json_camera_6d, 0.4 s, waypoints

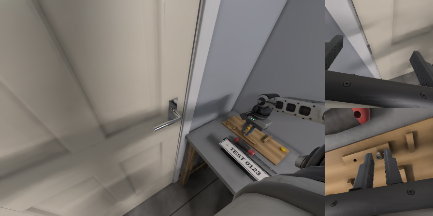R 453 127 648, 0 76 65, -43 -59 68, 18. L -480 105 -61, -23 -13 96, 96 16 25, 110. Base. Head -26 41. Camera 1365, 0 -75 -66
{"right": {"position": [0.453, 0.127, 0.648], "rotation": [-0.905, 0.279, -0.321, -0.425, -0.593, 0.684], "gripper": 0.018}, "left": {"position": [-0.480, 0.105, -0.061], "rotation": [0.183, -0.979, -0.086, 0.956, 0.156, 0.249], "gripper": 0.110}, "base": [0.000, 0.000, 0.000], "head": [-0.451, 0.720]}

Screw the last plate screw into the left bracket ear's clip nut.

{"right": {"position": [0.453, 0.129, 0.650], "rotation": [-0.910, 0.271, -0.312, -0.414, -0.597, 0.688], "gripper": 0.000}, "left": {"position": [-0.481, 0.105, -0.061], "rotation": [0.183, -0.979, -0.086, 0.956, 0.157, 0.249], "gripper": 0.110}, "base": [0.000, 0.000, 0.000], "head": [-0.449, 0.719]}
